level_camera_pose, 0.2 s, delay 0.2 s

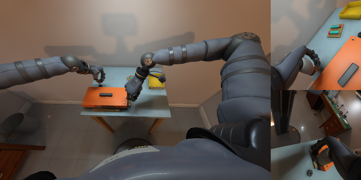R -1 457 269, 4 100 4, -74 5 -66, 16, tips 14 31 123, 24 61 125, 6 63 125, -10 43 56, -22 41 51. L -229 451 397, -3 100 -5, -35 -6 -93, 16, tips 15 -31 124, 24 -61 125, 6 -63 125, -10 -43 56, -22 -42 51. Base. Head -14 55. Camera 563, 0 82 57, 100 0 0
R500614317504600504426505434016t500500500i500500500m500500500r500500500l500500500 L443613349497600495465494407016t500500500i500500500m500500500r500500500l500500500 B500500500 E500500

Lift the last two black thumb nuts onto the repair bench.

R501621318504600501402505480001t505519494i498489496m500491496 L446622355497600497420496440001t501479493i498510497m500511496
